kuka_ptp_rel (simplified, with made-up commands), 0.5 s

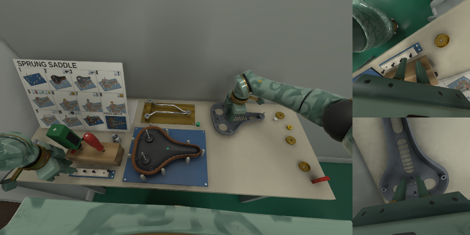R joints 70 26 -93 58 -125 79 -82, 547 -220 17, 0 1 -100, -100 -9 0, 26. L joints 106 93 -148 126 72 -54 13, 257 396 59, 10 -10 -99, 70 71 0, 24. Torso joints 379. Base. Camera 123 5 615, 56 4 -83, 6 -100 0

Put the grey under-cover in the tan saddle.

R: PTP_REL {A1 -0.89, A2 -0.87, A3 0.10, A4 -1.86, A5 0.23, A6 -1.05, A7 -0.48}
